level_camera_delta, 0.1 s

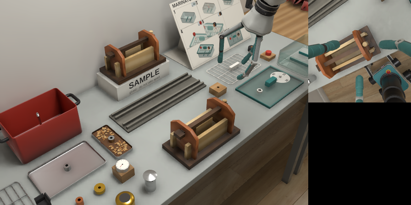R 230 595 894, -25 96 15, 91 28 -31, 79, tips 0 -46 200, 40 23 200, -40 23 200. Base. Camera 865, -2 63 77, 100 3 0

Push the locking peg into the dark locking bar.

R501495499501500502501t500500500i500500500m500500500 B500500500
